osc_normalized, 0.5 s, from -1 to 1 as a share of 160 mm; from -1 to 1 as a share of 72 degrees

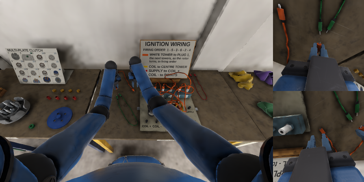R 663 10 74, 0 0 -100, -8 100 0, 25. L 664 173 46, 4 2 -100, -52 85 0, 13. Base. Head 0 52. Camera 106 0 710, 61 0 -79, 0 -100 0

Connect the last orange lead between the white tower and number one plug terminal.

[0.038, 0.078, -0.169, 0.000, -0.005, 0.032, 0.19, 0.000, 0.000, 0.000, 0.000, 0.000, 0.000, 0.99, 0.000, 0.000, 0.000, 0.000, 0.000]
